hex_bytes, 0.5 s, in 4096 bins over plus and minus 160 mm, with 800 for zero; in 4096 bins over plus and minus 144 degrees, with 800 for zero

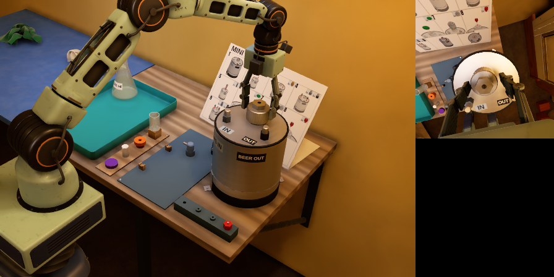R 183 752 1170, 1 100 -1, 79 -1 -61, 80. Base. Camera 1813, 3 60 80, 100 -5 0

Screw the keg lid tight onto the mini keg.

80280180480180756A6B6800800800
